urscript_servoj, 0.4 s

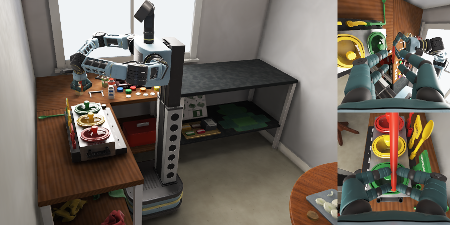R joints 85 50 -95 108 -65 46 -136, 452 -30 220, 0 71 -71, 100 0 0, 7, tips 19 -11 108, 19 12 108, -19 12 108, -19 -12 108. L joints 114 54 -108 103 -41 58 -54, 471 81 351, 0 -71 -71, 0 -71 71, 22, tips 19 19 131, 19 -19 131, -19 -19 131, -19 19 131. Torso joints 753. Base. Camera 576 1622 1013, -34 -80 -49, -93 35 6
servoj([1.4828, 0.8697, -1.6630, 1.8804, -1.1373, 0.8064, -2.3721]) # right
rq_move(238) # right
set_thumb([0.019, -0.011, 0.108]) # right
set_index([0.019, 0.012, 0.108]) # right
set_middle([-0.019, 0.012, 0.108]) # right
set_ring([-0.019, -0.012, 0.108]) # right
servoj([1.9945, 0.9376, -1.8851, 1.8026, -0.7193, 1.0062, -0.9358]) # left
rq_move(205) # left
set_thumb([0.019, 0.019, 0.131]) # left
set_index([0.019, -0.019, 0.131]) # left
set_middle([-0.019, -0.019, 0.131]) # left
set_ring([-0.019, 0.019, 0.131]) # left
set_torso([0.753])
set_base([0.000, 0.000, 0.0000])

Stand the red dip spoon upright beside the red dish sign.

servoj([1.4819, 0.8696, -1.6624, 1.8787, -1.1361, 0.8066, -2.3735]) # right
rq_move(255) # right
set_thumb([0.019, -0.009, 0.108]) # right
set_index([0.019, 0.010, 0.107]) # right
set_middle([-0.019, 0.010, 0.107]) # right
set_ring([-0.019, -0.009, 0.107]) # right
servoj([1.9440, 0.8934, -1.8968, 1.7980, -0.7222, 0.9416, -0.9159]) # left
set_index([0.019, -0.020, 0.131]) # left
set_base([0.000, 0.000, -0.0001])
